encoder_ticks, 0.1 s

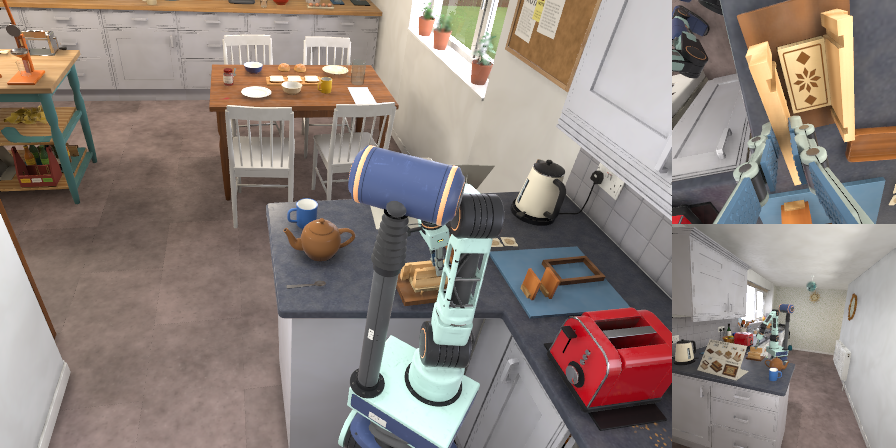R joints -33 0 5 123 -20 57 90, 360 154 1040, 20 -21 -96, 67 74 -2, 13. Torso joints 332. Base. Camera -787 -167 2020, 69 42 -59, 56 -82 7
1671,2045,2099,3443,1822,2701,3073,13,332,0,0,2048

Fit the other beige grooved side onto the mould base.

1669,2063,2105,3459,1823,2672,3100,0,332,0,0,2048
